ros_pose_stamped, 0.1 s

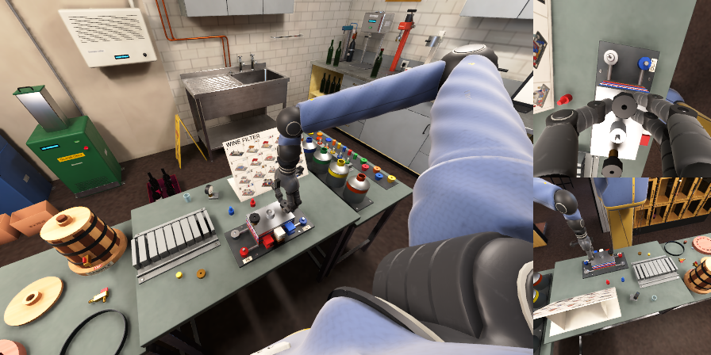R 552 -372 152, 0 0 -100, -99 -11 0, 28, tips 0 -25 176, 15 26 178, -15 24 178. Base. Camera 128 -50 775, 65 -36 -67, -49 -87 0
pose: {position: {x: 0.5522, y: -0.3717, z: 0.1525}, orientation: {x: -0.744, y: 0.669, z: 0.000, w: 0.000}}
gripper: {position: 0.0275}
thumb: {thumb_x: 0.0000, thumb_y: -0.0246, thumb_z: 0.1756}
index: {index_x: 0.0152, index_y: 0.0264, index_z: 0.1777}
middle: {middle_x: -0.0152, middle_y: 0.0244, middle_z: 0.1777}
base: {forward: 0.0000, left: 0.0000, turn_left: 0.000}

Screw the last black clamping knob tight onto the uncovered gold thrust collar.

pose: {position: {x: 0.5529, y: -0.3718, z: 0.1529}, orientation: {x: -0.714, y: 0.700, z: 0.001, w: 0.000}}
gripper: {position: 0.0122}
thumb: {thumb_x: 0.0000, thumb_y: -0.0056, thumb_z: 0.1676}
index: {index_x: 0.0152, index_y: 0.0084, index_z: 0.1717}
middle: {middle_x: -0.0152, middle_y: 0.0090, middle_z: 0.1731}
base: {forward: 0.0000, left: 0.0001, turn_left: 0.000}
